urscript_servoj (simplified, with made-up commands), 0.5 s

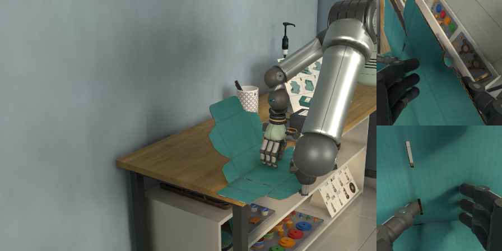R joints 66 20 -102 90 -67 -24 67, 449 -65 771, 4 1 -100, 0 100 1, 56, tips 0 -37 145, 23 36 147, 0 36 146, -23 35 146. L joints -6 46 -66 115 11 -24 18, 300 27 763, 48 -59 -65, -40 51 -76, 55, tips 0 37 145, 23 -35 146, 0 -35 146, -23 -36 146. Torso joints 807. Base. Camera -365 1400 1473, 61 -73 -32, -77 -63 -4
right: servoj([1.1575, 0.3545, -1.7841, 1.5663, -1.1749, -0.4133, 1.1756])
right: rq_move(142)
right: set_thumb([0.000, -0.037, 0.145])
right: set_index([0.023, 0.036, 0.147])
right: set_middle([0.000, 0.036, 0.146])
right: set_ring([-0.023, 0.035, 0.146])
left: servoj([-0.1067, 0.7969, -1.1596, 2.0086, 0.1878, -0.4244, 0.3204])
left: rq_move(144)
left: set_thumb([0.000, 0.037, 0.145])
left: set_index([0.023, -0.035, 0.146])
left: set_middle([0.000, -0.035, 0.146])
left: set_ring([-0.023, -0.036, 0.146])
set_torso([0.807])
set_base([0.000, 0.000, 0.0000])

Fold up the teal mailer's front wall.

right: servoj([1.1419, 0.3582, -1.7953, 1.5551, -1.1389, -0.4293, 1.1528])
right: rq_move(149)
right: set_thumb([0.000, -0.034, 0.146])
right: set_index([0.023, 0.039, 0.148])
right: set_middle([0.000, 0.036, 0.147])
left: servoj([-0.1075, 0.8443, -1.1363, 2.1204, 0.1596, -0.4925, 0.3726])
left: rq_move(143)
left: set_thumb([0.000, 0.038, 0.145])
set_torso([0.806])
